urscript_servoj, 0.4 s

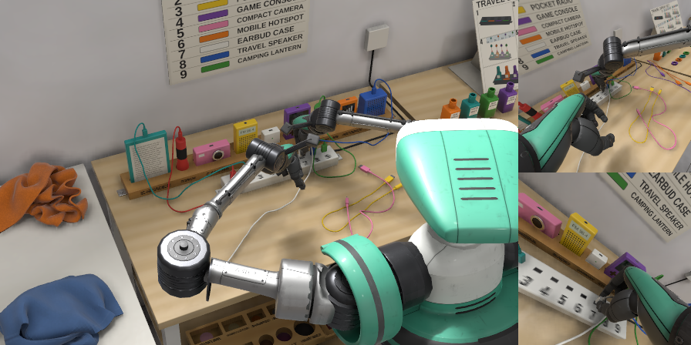R joints 93 12 -89 59 51 -63 59, 707 -28 63, 3 -1 -100, 100 -5 3, 0, tips 15 37 124, 16 55 125, 6 45 63, -10 43 56, -22 42 51. L joints 109 61 -95 117 89 -47 46, 500 84 171, -14 -39 -91, -94 35 0, 13, tips 15 -27 124, 15 -67 125, 6 -43 74, -10 -40 66, -22 -39 60. Torso joints 200. Base. Camera -596 688 1324, 67 -31 -67, -41 -91 1
servoj([1.6260, 0.2101, -1.5478, 1.0239, 0.8972, -1.1067, 1.0221]) # right
rq_move(255) # right
set_thumb([0.015, 0.037, 0.124]) # right
set_index([0.016, 0.055, 0.125]) # right
set_middle([0.006, 0.045, 0.063]) # right
set_ring([-0.010, 0.043, 0.056]) # right
set_little([-0.022, 0.042, 0.051]) # right
servoj([1.9074, 1.0669, -1.6644, 2.0442, 1.5486, -0.8245, 0.8085]) # left
rq_move(220) # left
set_thumb([0.015, -0.027, 0.124]) # left
set_index([0.015, -0.067, 0.125]) # left
set_middle([0.006, -0.043, 0.074]) # left
set_ring([-0.010, -0.040, 0.066]) # left
set_little([-0.022, -0.039, 0.060]) # left
set_torso([0.200])
set_base([0.000, 0.000, 0.0000])

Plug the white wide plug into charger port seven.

servoj([1.6332, 0.2254, -1.5369, 1.0395, 0.9137, -1.1054, 0.9821]) # right
set_thumb([0.016, 0.047, 0.121]) # right
set_index([0.017, 0.047, 0.122]) # right
set_ring([-0.011, 0.043, 0.056]) # right
set_little([-0.021, 0.041, 0.051]) # right
servoj([1.9090, 1.0680, -1.6634, 2.0458, 1.5491, -0.8257, 0.8091]) # left
set_index([0.015, -0.066, 0.125]) # left
set_middle([0.006, -0.044, 0.074]) # left
set_ring([-0.010, -0.040, 0.065]) # left
set_little([-0.021, -0.039, 0.060]) # left
set_base([0.000, 0.000, -0.0003])
